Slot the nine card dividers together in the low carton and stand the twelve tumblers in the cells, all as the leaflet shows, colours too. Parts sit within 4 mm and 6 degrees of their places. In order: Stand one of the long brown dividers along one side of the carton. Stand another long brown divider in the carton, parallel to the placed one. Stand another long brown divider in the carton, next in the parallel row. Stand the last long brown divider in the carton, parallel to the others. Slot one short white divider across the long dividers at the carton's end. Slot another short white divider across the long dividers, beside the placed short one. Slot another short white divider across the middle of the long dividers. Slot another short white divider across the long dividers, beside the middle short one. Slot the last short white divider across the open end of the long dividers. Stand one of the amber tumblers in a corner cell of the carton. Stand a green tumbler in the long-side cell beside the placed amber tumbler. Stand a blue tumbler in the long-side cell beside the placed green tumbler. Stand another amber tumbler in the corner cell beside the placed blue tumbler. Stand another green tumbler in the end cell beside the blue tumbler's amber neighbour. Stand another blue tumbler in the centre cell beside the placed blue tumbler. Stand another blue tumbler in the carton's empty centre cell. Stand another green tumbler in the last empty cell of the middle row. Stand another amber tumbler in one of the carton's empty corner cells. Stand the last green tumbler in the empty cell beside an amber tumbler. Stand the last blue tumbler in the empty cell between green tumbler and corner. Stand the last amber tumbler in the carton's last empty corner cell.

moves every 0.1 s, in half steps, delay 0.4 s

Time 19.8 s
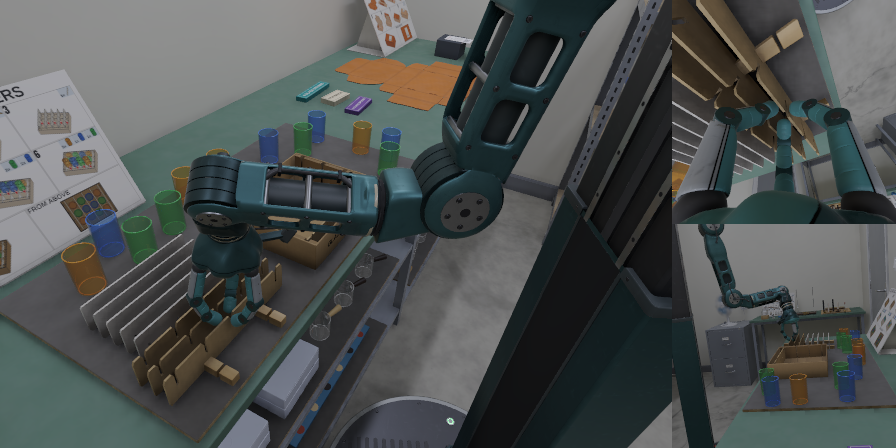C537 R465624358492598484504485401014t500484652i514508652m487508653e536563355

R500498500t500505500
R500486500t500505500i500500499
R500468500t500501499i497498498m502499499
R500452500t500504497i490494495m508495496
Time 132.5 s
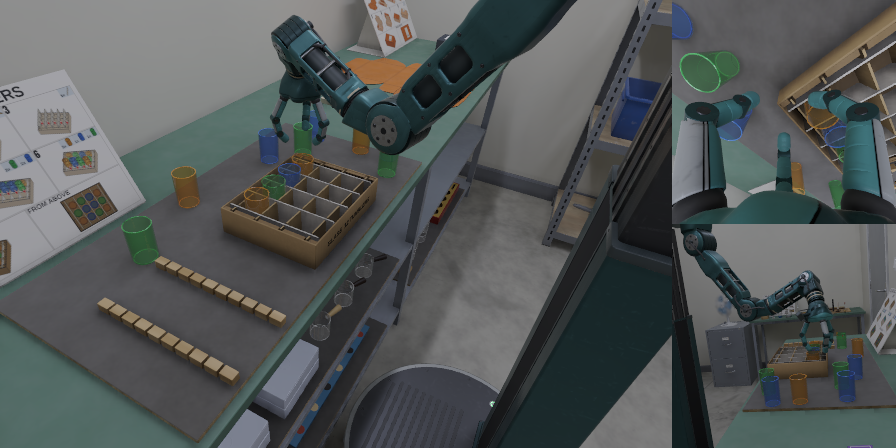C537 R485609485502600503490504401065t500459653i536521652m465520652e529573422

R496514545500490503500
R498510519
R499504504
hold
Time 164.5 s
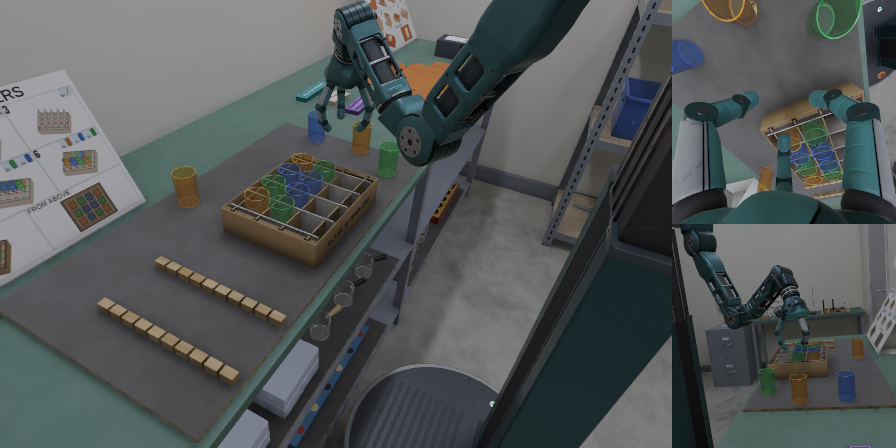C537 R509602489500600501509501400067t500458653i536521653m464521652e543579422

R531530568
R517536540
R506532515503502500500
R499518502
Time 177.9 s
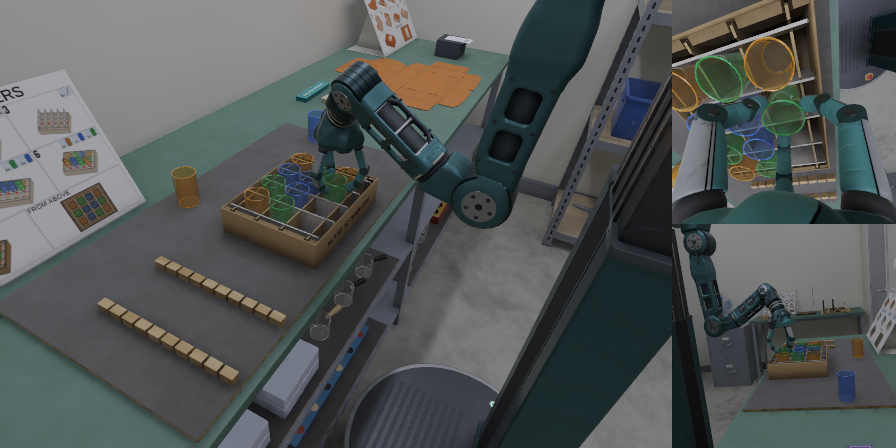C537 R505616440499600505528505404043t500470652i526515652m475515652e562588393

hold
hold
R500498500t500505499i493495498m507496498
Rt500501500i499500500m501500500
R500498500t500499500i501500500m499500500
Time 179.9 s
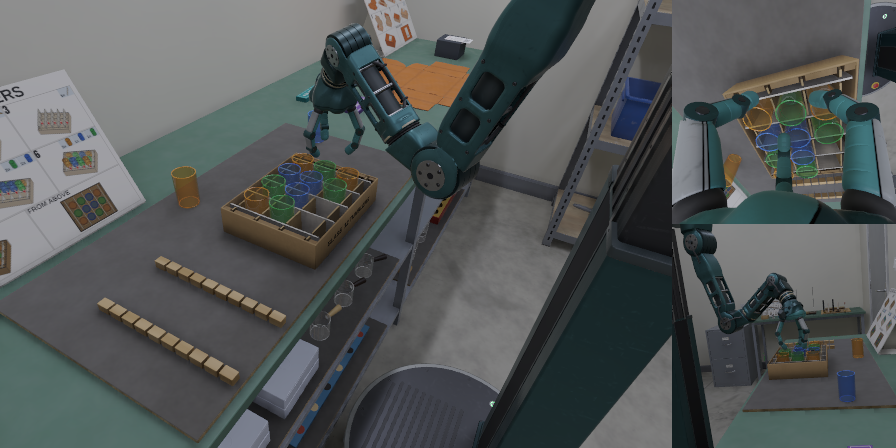C537 R501606468498600506528506404067t500458653i536521653m464521653e548584409

R485500606506502502500
R485500606
R484502605506500502500
R482502604
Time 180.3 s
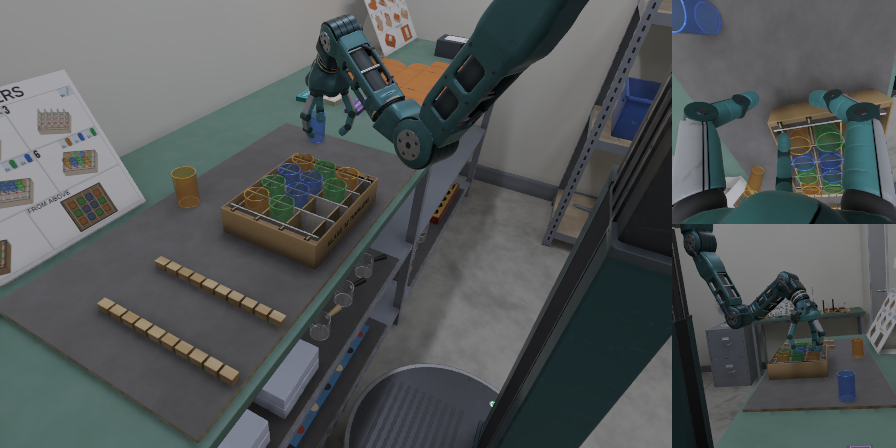C537 R497606491498600509528509405067t500458653i536521653m464521653e541578422

R485508594
R487516578504500501500
R490522550
R495522524
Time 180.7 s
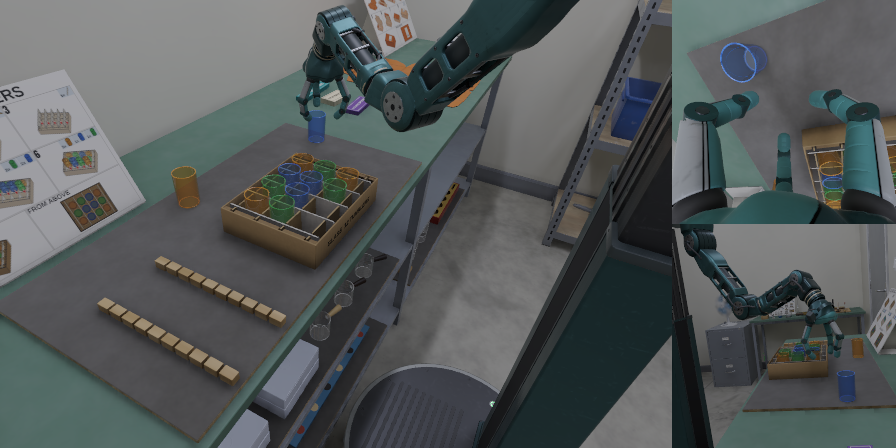C537 R494607514497599511528512405067t500458653i536521653m464521653e536568437

R497516508
hold
hold
hold
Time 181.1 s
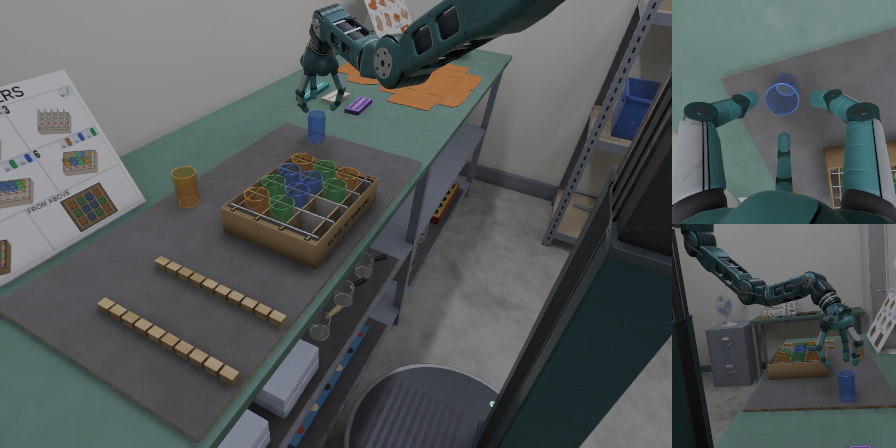C537 R492609531497599513528513405067t500458653i536521653m464521653e532554450

hold
R498518499t500503500i497498500m503499500
R500534497i496498499m504498499
R501536498t500507499i491495498m509495498
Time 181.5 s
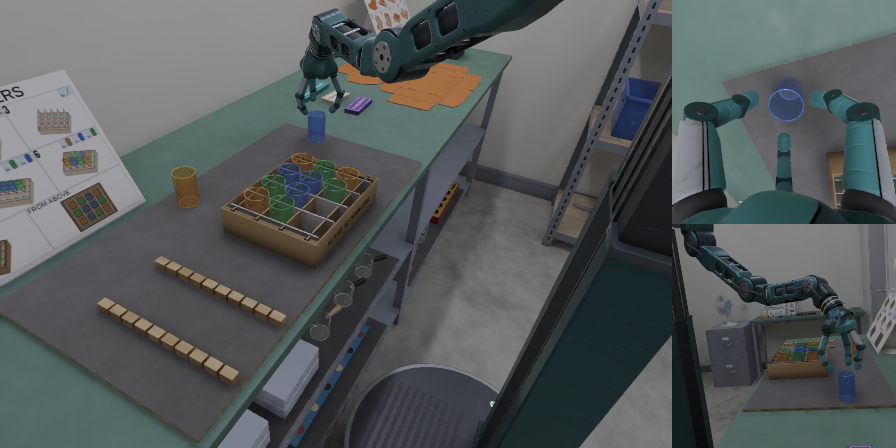C537 R492611532497599513528514405067t500458652i536521653m464521653e531553451

R500528500t500504500i497498500m503498500
R500518500t500505500i496498500m503498501
R500512500t500504500i497498501m502499501
Rt500505500m504498500
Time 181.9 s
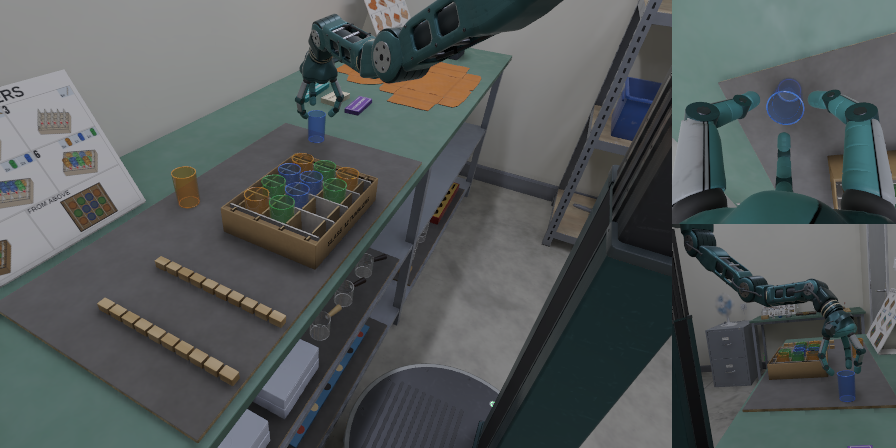C537 R491615532497599514528514405063t500460653i535520653m466520652e531553451

Rt500505500i496498500m504498500
Rt500504500i499500500m504498500
Rt500499500m504498500
R501498498m504498500
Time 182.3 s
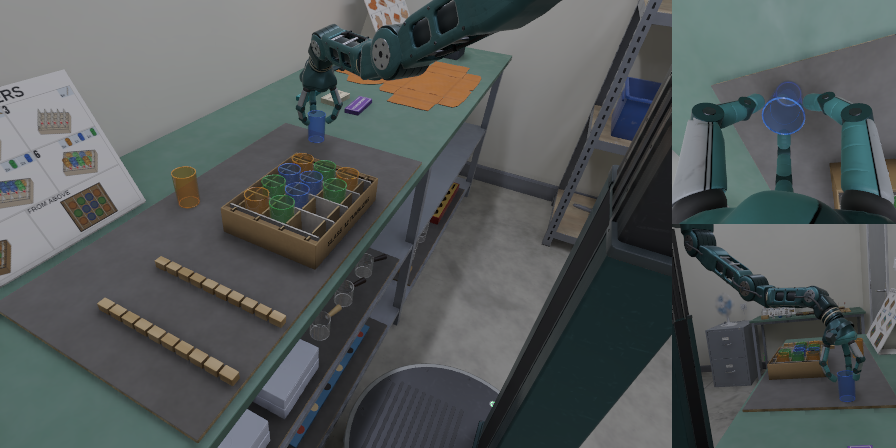C537 R491620532497599514528514405051t500466652i529517652m470517652e531552451

R500484497t500505498i494496498m504498498
R501464496t500510497i489493496m509495496
R500442483t500513496i484491494m514492494
R502428467
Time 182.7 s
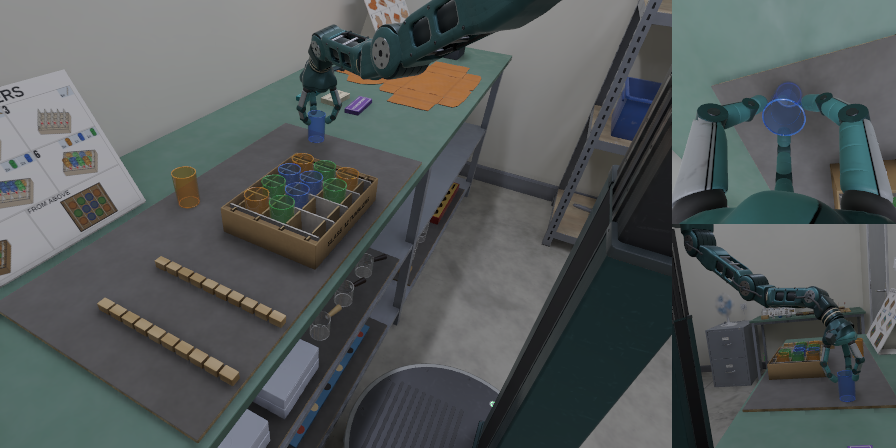C537 R491620532497599514528514405046t500469653i528516653m474515653e531552451

R502428444
R503438422
R505456406
R507470400
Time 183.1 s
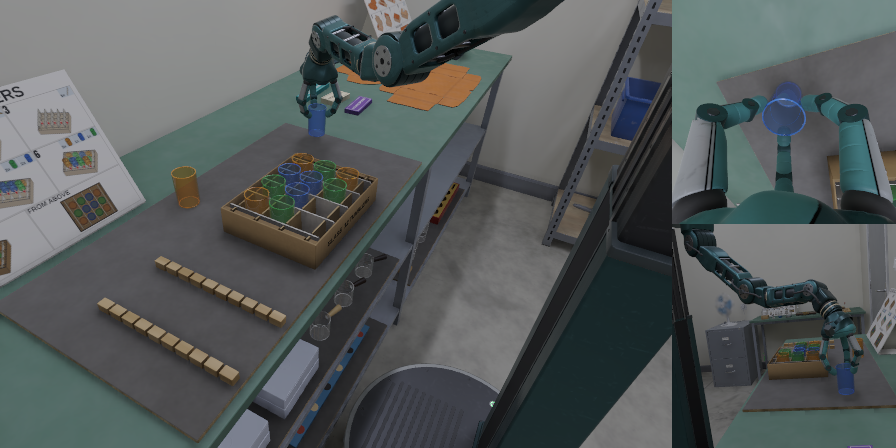C537 R492613530497599514528514405043t500470652i527516652m475514652e532556449

R505482396
R505492394
R506498395
R506500395
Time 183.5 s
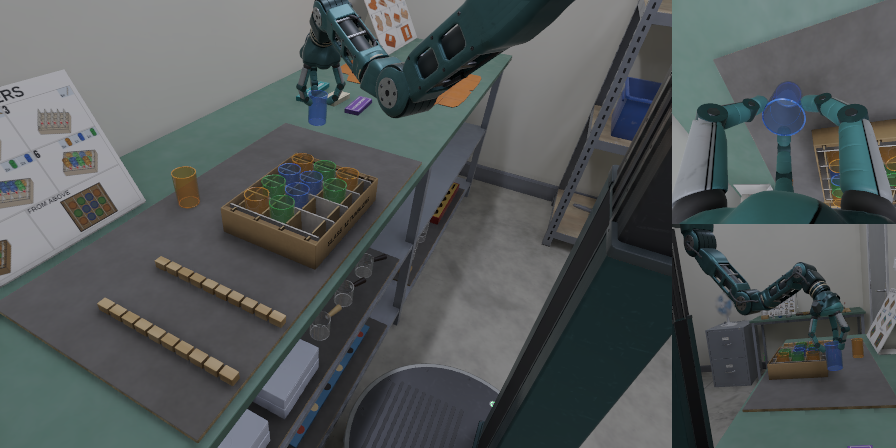C537 R493599515496599515528515405043t500470652i527516652m476514652e534566438

R505502394
R505502394
R506500395
R506500395
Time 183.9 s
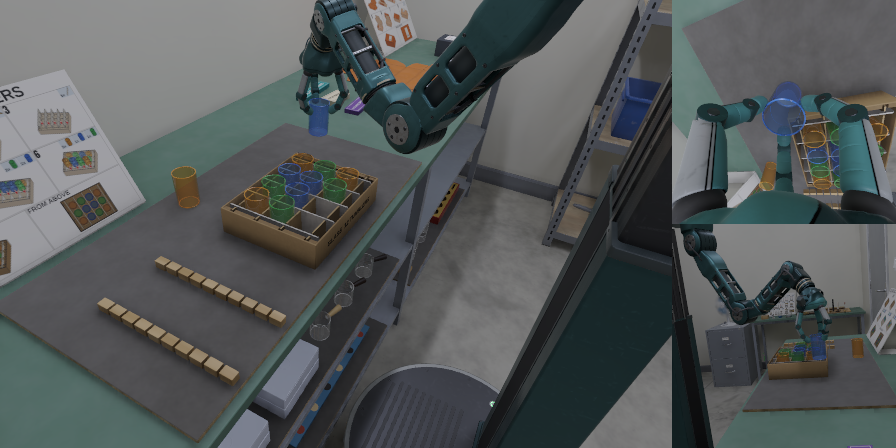C537 R494597493496599515528515405043t500470652i527516652m476514652e538576425

R506502392497498500500
R506502392i485493495m513493495
R506502395498500499500i485493494m513493495
R505500396i485493494m513493495
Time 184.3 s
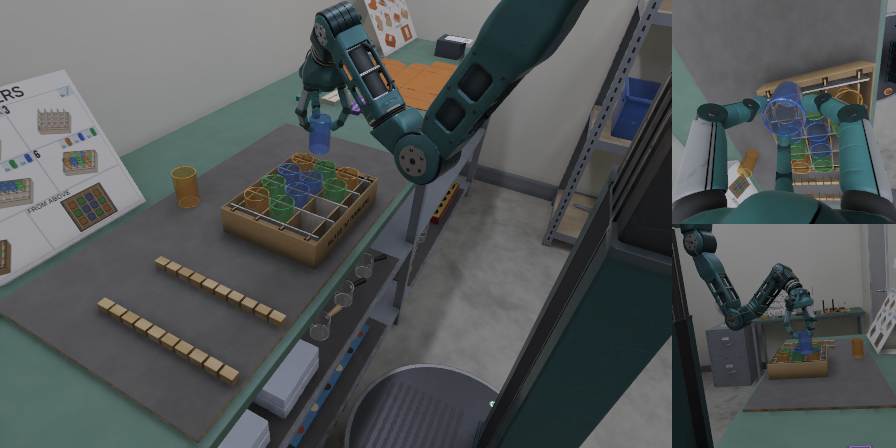C537 R495597470496599514528515405043t500470652i527516652m476514652e542582411

R503500405i485493494m513493495
R503502420i485493495m513493495
R502502441i485493495m513494495
R502500461i485493495m513494495
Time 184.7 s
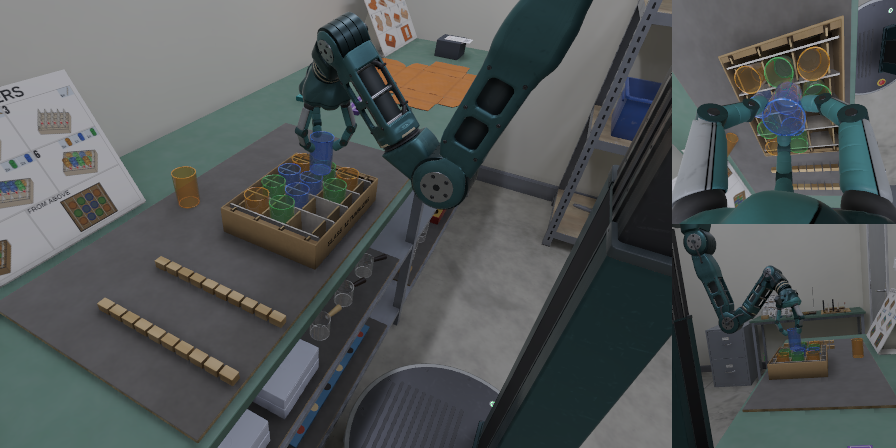C537 R497597447496599514528515405043t500470652i527516652m476514652e548586400

R502500481i484493494m513494495
Ri484493494m513494495
Ri484493494m513494495
Ri484493494m513494495
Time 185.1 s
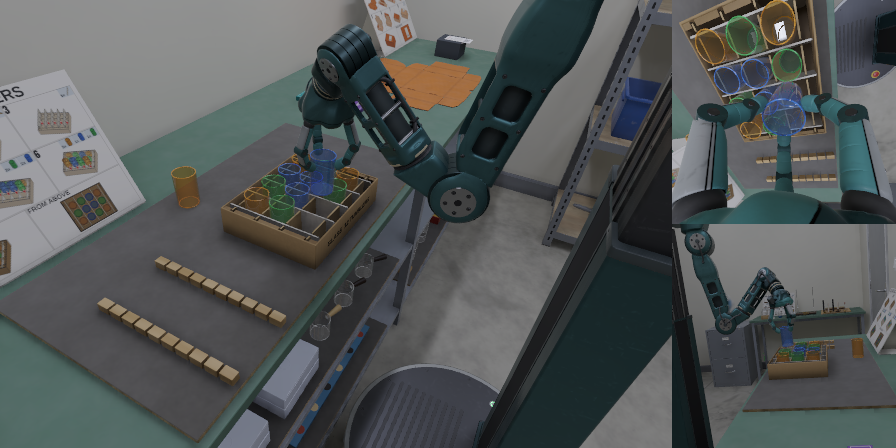C537 R498597430496599514528515405043t500470652i527516652m476514652e552587394

Ri484494494m513494495
Ri484494494m513494495
Ri484494494m513494495
Ri484494494m513494495
R500502500i484494494m513494495
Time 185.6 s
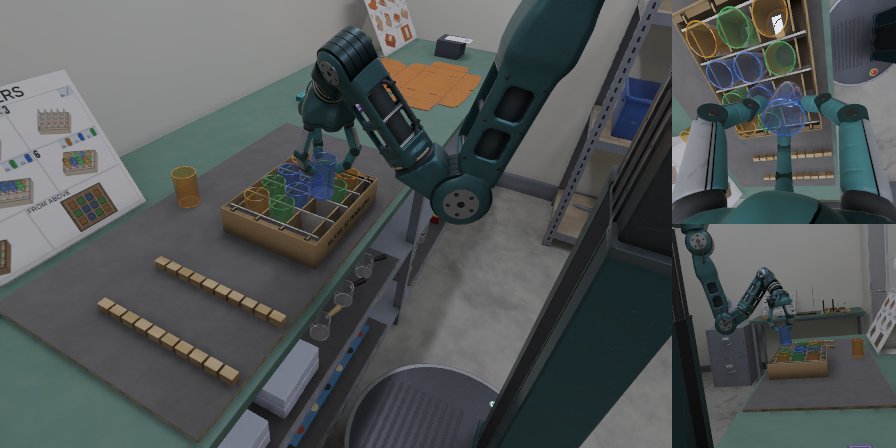C537 R498597428496599513528514405043t500470652i527516652m476514652e552587394

R498516499498500499500i484494494m513494495
R497532500i484494494m513494495
R499542502498500499500i484494494m513494495
R500546500i484494494m513494495
R500550500i484494494m513494495
R500552500i484494494m513494495
R501548498i484494494m513494495
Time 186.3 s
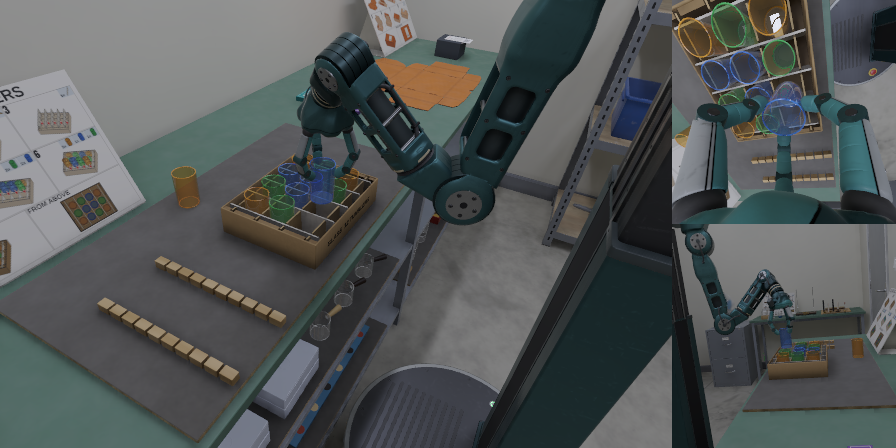C537 R497600428497599513528513405043t500470652i527515652m476514652e554587393

R500540500i484495494m513494495
R500530500i484495494m513494495
R500522500i484495494m513494495
R500512500i484495494m513494495
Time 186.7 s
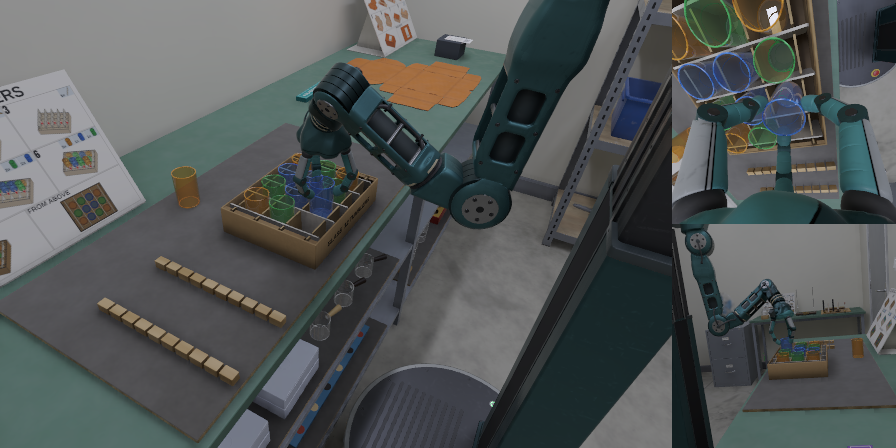C537 R497611428498599512528512405043t500470652i527515652m476514652e560588392

Ri484495494m513494495
Ri484495494m513495495
Ri484495494m513495495
Ri484495494m513495495
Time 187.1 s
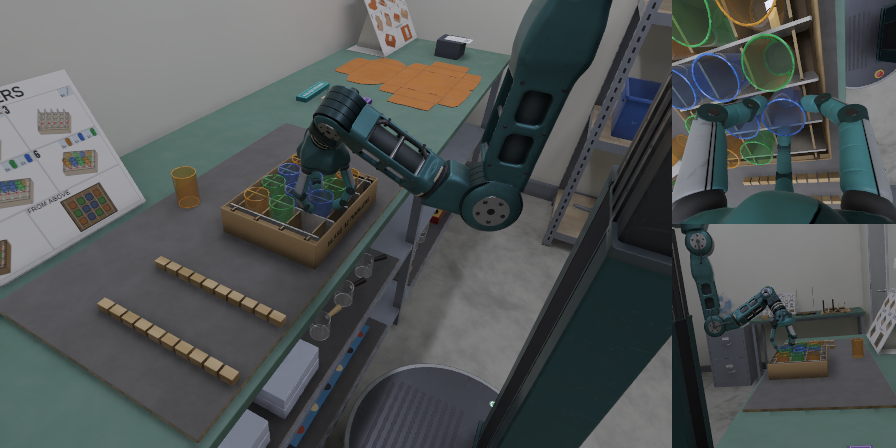C537 R497618428497599512528512405043t500470652i527515652m476514652e564588391

Ri484495494m513495495
Ri484495495m513495496
Ri484495495m513495496
Ri484495495m513495496
Rt500507498i490497497m508497497
R500500500t500501500i498499500m501499500
Rt500499500i501500500m499500500
R500498500t500499500i501501500m499501500
R500490500t500498500i502501500m498501500
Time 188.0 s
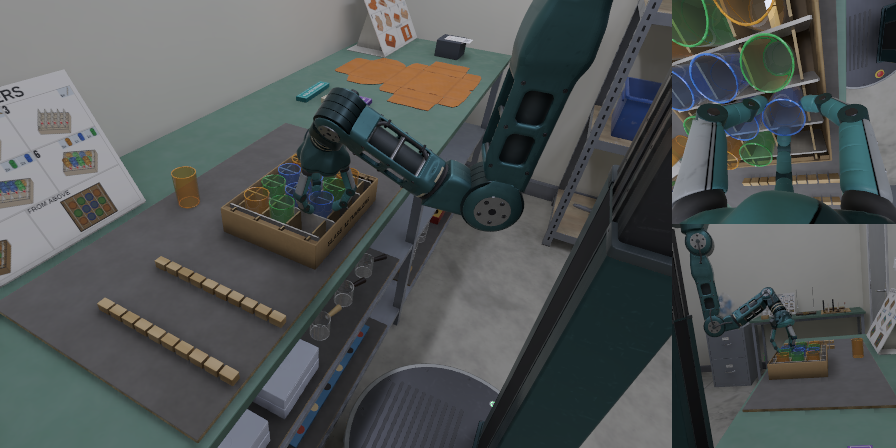C537 R497619428497599512528512405043t500470652i527516652m476514652e564588391

R500474500t500498500i502501500m498501500
R494460501t500497500i502501500m497502500
R484452505500498500500t500492500i507504500m491505500
R463454510500496500500t500492500
